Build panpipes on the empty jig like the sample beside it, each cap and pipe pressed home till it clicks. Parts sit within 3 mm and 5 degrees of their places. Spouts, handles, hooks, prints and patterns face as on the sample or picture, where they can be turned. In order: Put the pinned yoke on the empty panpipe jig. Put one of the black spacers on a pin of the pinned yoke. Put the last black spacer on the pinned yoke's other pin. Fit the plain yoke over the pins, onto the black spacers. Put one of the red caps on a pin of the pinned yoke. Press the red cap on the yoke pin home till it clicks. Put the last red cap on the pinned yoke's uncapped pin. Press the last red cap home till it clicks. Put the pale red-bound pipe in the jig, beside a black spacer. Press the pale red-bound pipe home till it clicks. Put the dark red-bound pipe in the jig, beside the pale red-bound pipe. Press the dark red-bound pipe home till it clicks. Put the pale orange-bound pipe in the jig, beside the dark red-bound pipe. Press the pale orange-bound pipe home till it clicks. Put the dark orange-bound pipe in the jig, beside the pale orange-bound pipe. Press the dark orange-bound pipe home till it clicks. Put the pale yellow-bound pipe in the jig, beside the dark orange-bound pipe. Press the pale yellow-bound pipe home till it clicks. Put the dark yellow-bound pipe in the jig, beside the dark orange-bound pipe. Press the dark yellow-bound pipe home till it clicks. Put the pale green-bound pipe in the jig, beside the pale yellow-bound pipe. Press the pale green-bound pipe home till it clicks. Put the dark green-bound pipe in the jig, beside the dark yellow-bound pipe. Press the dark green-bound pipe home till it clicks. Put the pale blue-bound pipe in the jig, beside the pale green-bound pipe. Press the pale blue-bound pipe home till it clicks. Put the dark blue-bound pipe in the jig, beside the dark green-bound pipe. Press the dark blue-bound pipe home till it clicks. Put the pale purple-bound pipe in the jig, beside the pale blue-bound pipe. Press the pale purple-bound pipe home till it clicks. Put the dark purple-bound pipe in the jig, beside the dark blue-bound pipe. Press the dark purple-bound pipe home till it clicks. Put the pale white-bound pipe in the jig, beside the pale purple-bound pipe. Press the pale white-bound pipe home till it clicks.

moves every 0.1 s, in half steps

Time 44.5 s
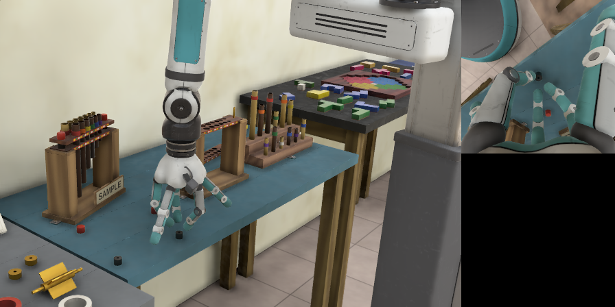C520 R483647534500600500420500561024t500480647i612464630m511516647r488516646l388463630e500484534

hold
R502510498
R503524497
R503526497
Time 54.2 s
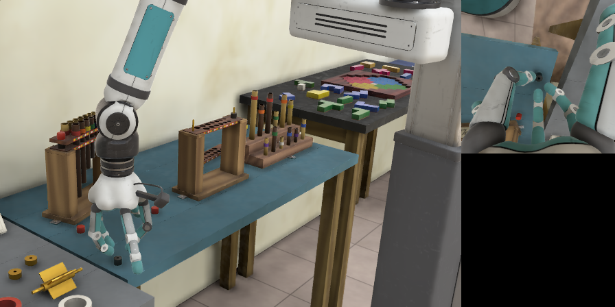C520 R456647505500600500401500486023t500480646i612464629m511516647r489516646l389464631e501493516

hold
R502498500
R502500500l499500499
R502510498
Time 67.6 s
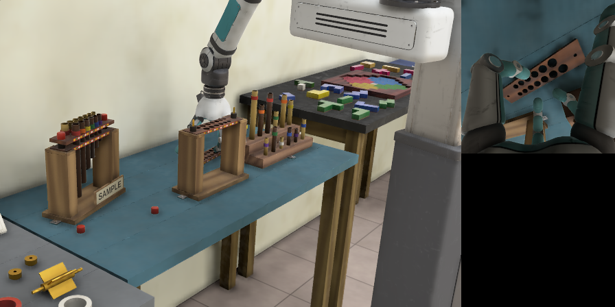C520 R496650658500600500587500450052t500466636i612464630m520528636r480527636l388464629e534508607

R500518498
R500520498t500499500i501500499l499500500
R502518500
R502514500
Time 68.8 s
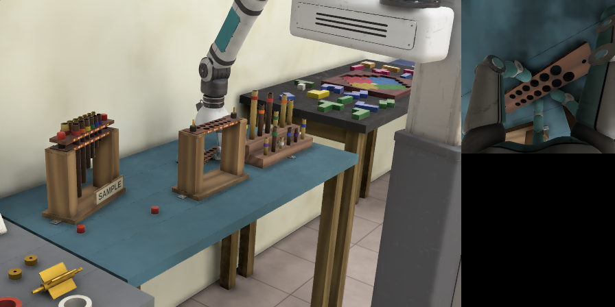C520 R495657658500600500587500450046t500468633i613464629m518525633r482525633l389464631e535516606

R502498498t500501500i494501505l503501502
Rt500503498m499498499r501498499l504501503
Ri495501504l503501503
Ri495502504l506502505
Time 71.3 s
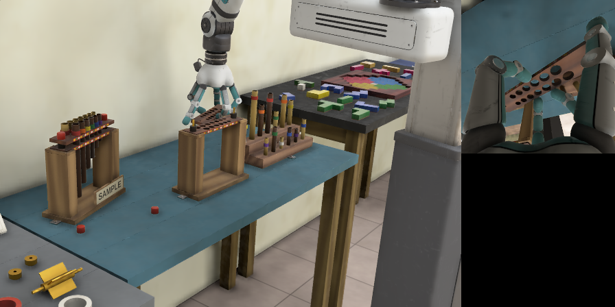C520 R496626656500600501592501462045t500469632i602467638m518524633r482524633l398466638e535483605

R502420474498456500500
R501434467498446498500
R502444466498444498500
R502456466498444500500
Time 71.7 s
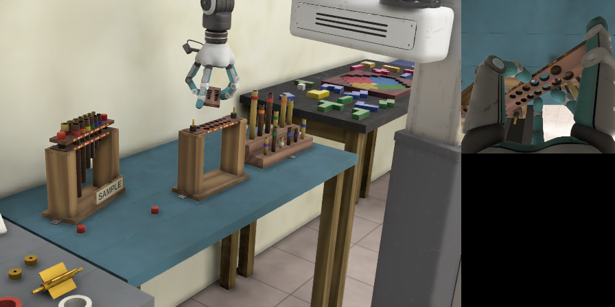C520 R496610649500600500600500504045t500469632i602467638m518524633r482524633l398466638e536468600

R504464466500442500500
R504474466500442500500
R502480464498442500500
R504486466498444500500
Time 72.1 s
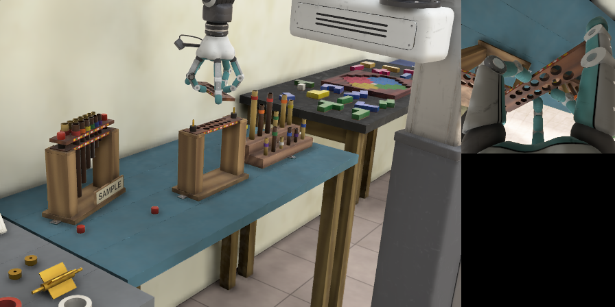C520 R496605641500600500588500547045t500469632i602467638m518524633r482524633l398466638e536460596

R504486466500444500500
R504486466500442502500
R502486466500442500500
R502486466500444500500
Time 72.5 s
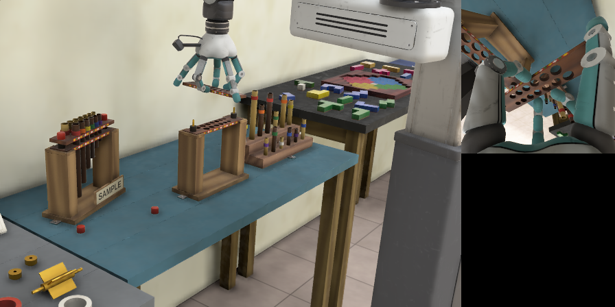C520 R496602633500600501559499580045t500469632i602467638m518524633r482524633l398466638e536455592

R504486464498444500500
R504486466498442500500
R504486466500442500500
R504484466500444500500
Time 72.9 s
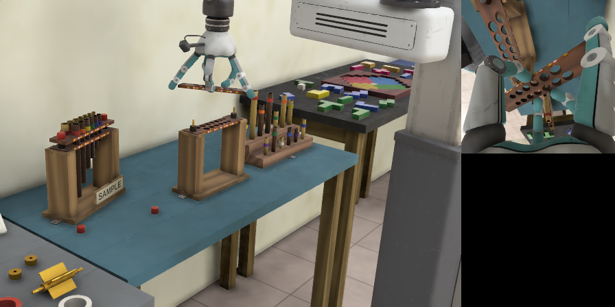C520 R496599626500600500519500598045t500469632i602467638m518524633r482524633l398466638e535451588

R504486466500444500500
R504486466500442500500
R504486466498442500500
R502486466498444500500
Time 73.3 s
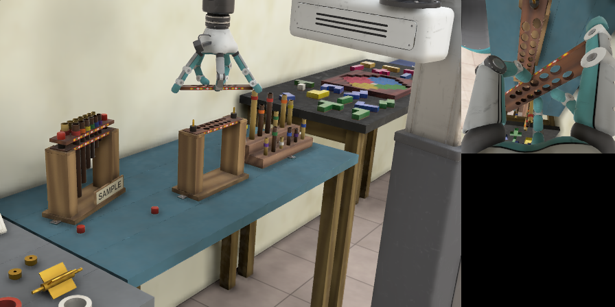C520 R497597619500600500480500598045t500469632i602467638m518524633r482524633l398466638e536447583

R504488466500444500500
R504492466500442502500
R504502464500442502500
R504522466500444500500
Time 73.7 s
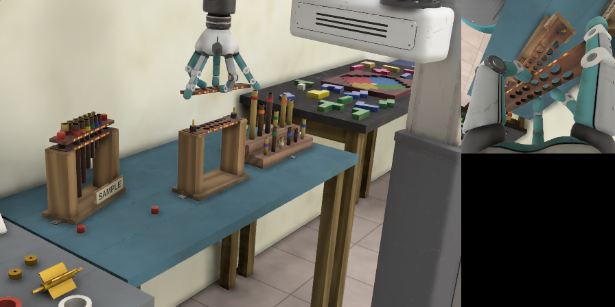C520 R497597610500600500436500577045t500469632i602467638m518524633r482524633l398466638e535444580

R503540470500448500500
R502546480500466500500
R502542490500484500500
R503524497
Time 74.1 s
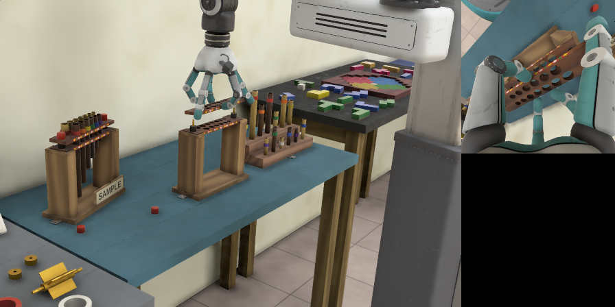C520 R497606606500600500420500561045t500469632i602467638m518524633r482524633l398466638e530450581

R502506498
hold
hold
R502498500502500502500
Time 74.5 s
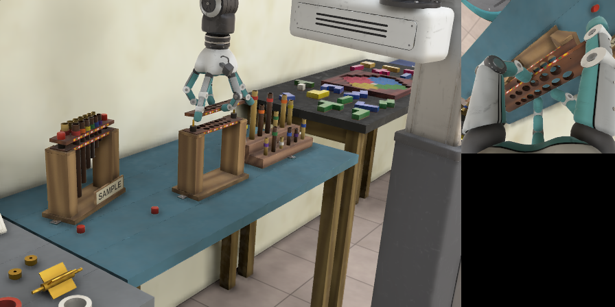C520 R497606606500600500421500561045t500469632i602467638m518524633r482524633l398466638e530450581

hold
R502500500503500505500
R502500500506500510500
R502500498506500510500
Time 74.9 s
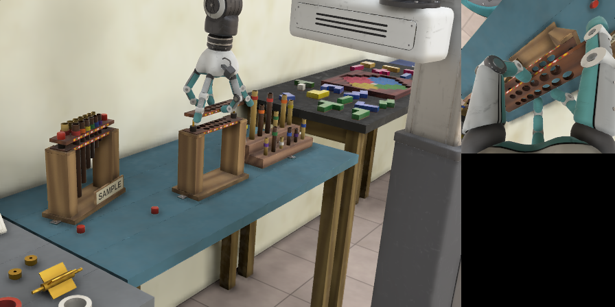C520 R497607607495600503421494561045t500469632i602467638m518524633r482524633l398466638e530450581

R502498498506500510500
R502500498505500507500
R502500500503500505500
hold
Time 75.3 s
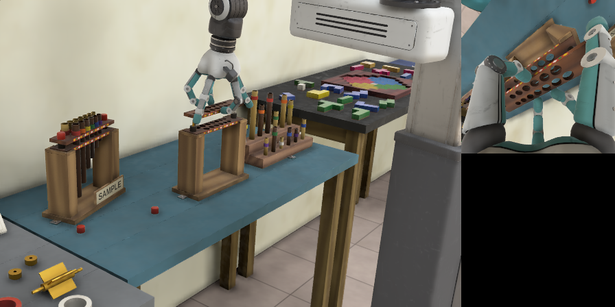C520 R496607607490599506421488561045t500469632i602467638m518524633r482524633l398466638e531449581

hold
R502502498502500500500m499498499r500497499
R502506498
R502508498
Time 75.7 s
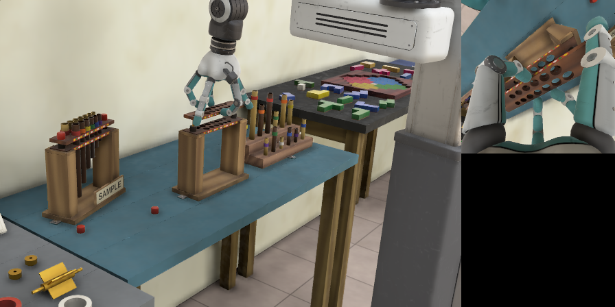C520 R496608607490599507421488560045t500469632i602467638m518524633r482524633l398466638e530450581

R502506498
R502506498
R502506498
hold
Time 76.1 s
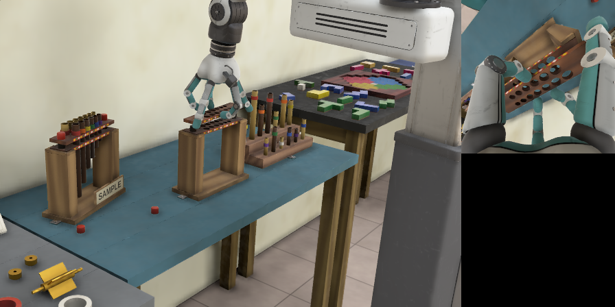C520 R496610606490599507421488560045t500469632i602467638m518524633r482524633l398466638e529451581

hold
hold
hold
R502502500500502500500
R502504498
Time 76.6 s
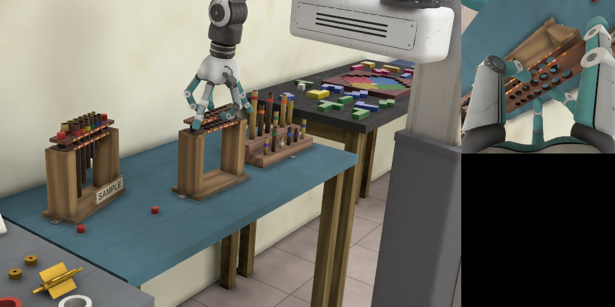C520 R496611606490599507422488561045t500469632i602467638m518524633r482524633l398466638e529452581

R502506498
R504506501
R504506501
R502504498
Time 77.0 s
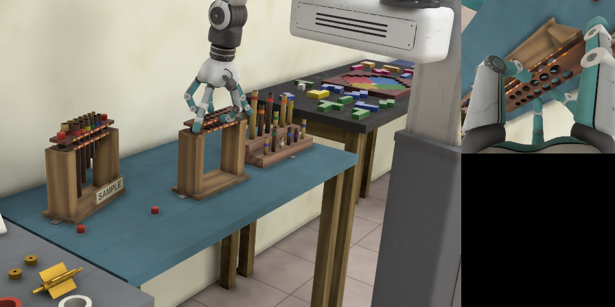C520 R496612607490599507422488561045t500469632i602467638m518524633r482524633l398466638e528453582

R502502498
hold
hold
R502500498t500501500r501498499
R502502498m500499500r500499500l499500499
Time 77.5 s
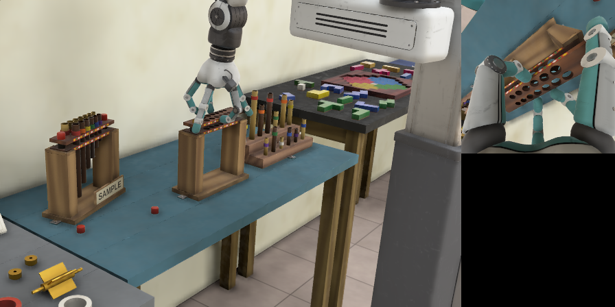C520 R496612606490599507422488561045t500469632i602467638m518524633r482524633l398466638e528454582

Rt500500501m500501500r500501500l499500500
Rt500499501m501501500r499501500
Rm501501500r499501500
Rt500499501m501501500r499501500
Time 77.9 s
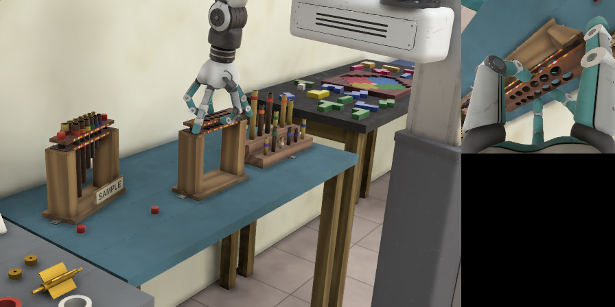C520 R496613606490599507422488561047t500468633i602467638m518525633r482525633l398467638e528454582

Rt500497504m502503503r497503503
Rt500498503m503503504r497503504
Rt500497503i502499499m503504505r497503504
Rt500498502i506498495r499502503l494498496
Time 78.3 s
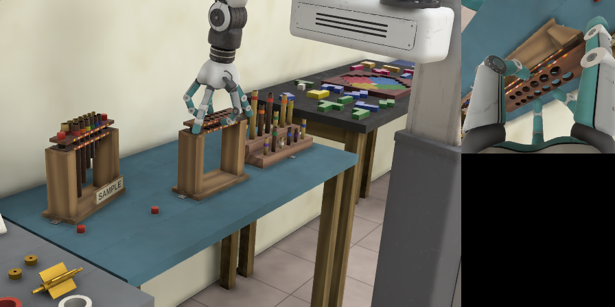C520 R496613606490599507422488561054t500466637i603467638m521528636r479528637l397466638e528454582

R502496500i508498494l492498494
R502486500i507498494l492498493
R504474501498500500500t500499500i506498495
R502464500494500492500l497499497
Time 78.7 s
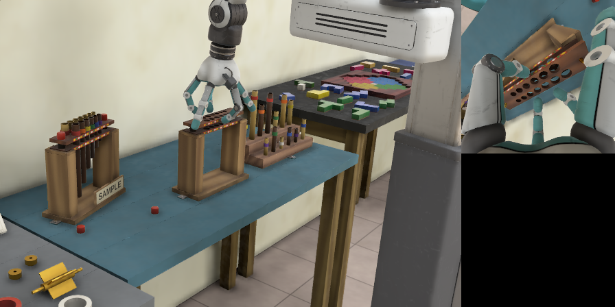C520 R496611606491599507422488561056t500464638i610464632m522529638r478529638l390464632e529452581

R500462500490500488500l498499498
R500468502490500488500i501500499
R502476500494500490500
R502488500497500495500l499500499
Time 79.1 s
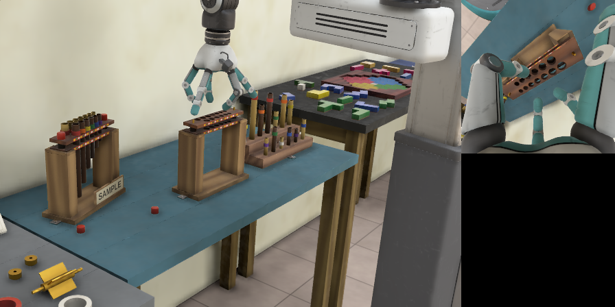C520 R497604606499600501421499562057t500464638i612464630m522530638r478529638l388464630e531448580

hold
hold
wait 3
R504500499
hold
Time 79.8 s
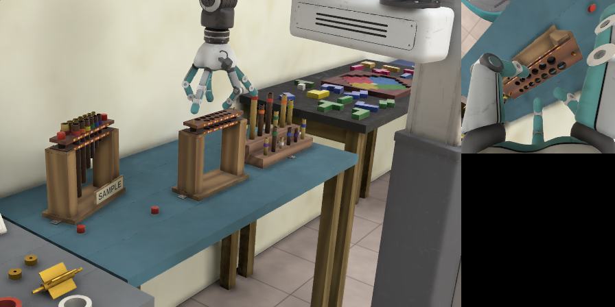C520 R497603606500600500421500562057t500464638i613464629m522530638r478529638l387464629e531448580

hold
R502498500
hold
Rt500497501m501502501r499502501
Rt500485508m508512508r493511507
Rt500466511m517523510r483523510
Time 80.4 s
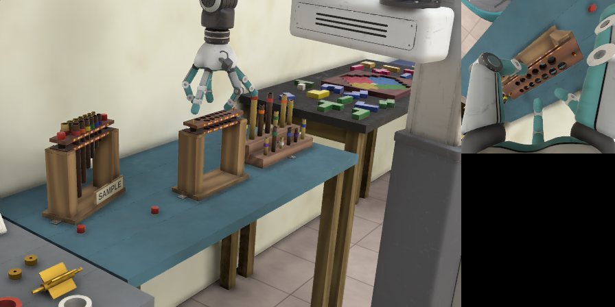C520 R497604606500600500421500562071t500455643i613464629m525535643r475535642l387464629e531448580

Rt500456508m527537508r473537508
Rt500462501r478530503
Rm513518499
Rt500490497m507510497r492510497
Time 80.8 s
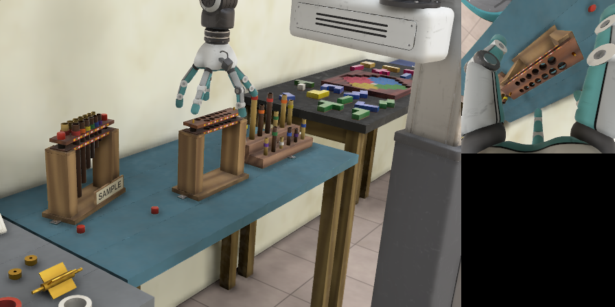C520 R497604606500600500421500562152t500414648i613464629m549567649r451567648l387464629e531448580

Rt500495499
Rr497504499
hold
R497496493t500510500m498498500r502498500
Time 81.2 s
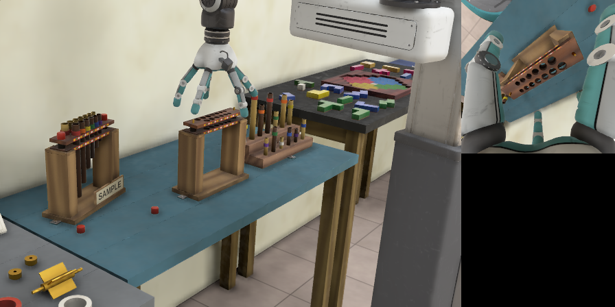C520 R497604606500600500421500562158t500409647i613464629m552572647r447573647l387464629e531448580

R488492479500502500500t500514500m496495500r505494500
R481490467500504500500m494492500r506492500
R475490457500506500500t500509500m494491500r506491500
R470492452t500506500m494491500r506491500
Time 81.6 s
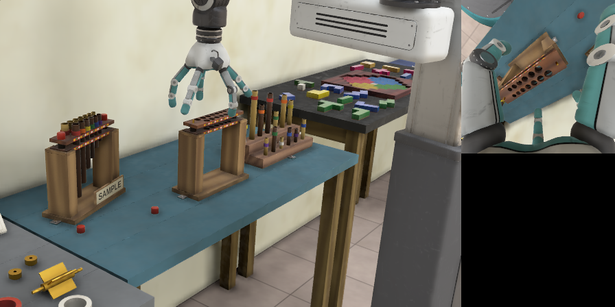C520 R491602598500600501423500564139t500424647i613464629m546563647r454563647l387464629e529447575

R468498450500504500500t500505500m494491500r506491500
R468504450500506502500t500505500m494491500r507491500
R468506450498506502500t500505500m493491500r507491500
R468506450498506500500t500506500m493491500r507491500
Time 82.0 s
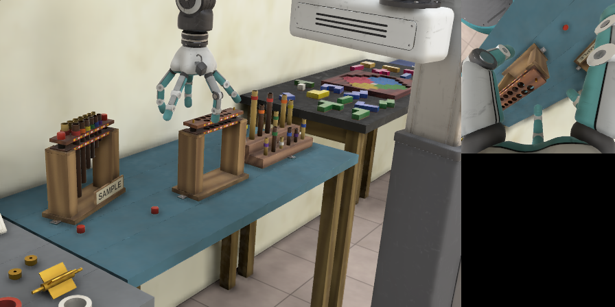C520 R484603587500600500426500567117t500431647i613464629m538553647r462552647l387464629e524448569

R468506450500506500500t500507500m493491500r507491500
R468510450t500508500m493491500r507491500
R470516452500504502500t500508500m493490500r507491500
R471520455500506502500t500508500m493490500r507490500
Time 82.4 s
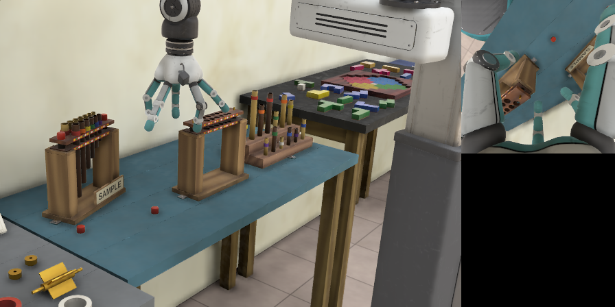C520 R476606576500600500429500570093t500440647i613464629m530542647r470542647l387464629e519451562

R473526457t500508500m493490500r507490500
R476534460500504500500t500508500m493490500r507490500
R479542467t500510500m493490500r507490500
R480546469500504502500t500511500m493490500r507490500
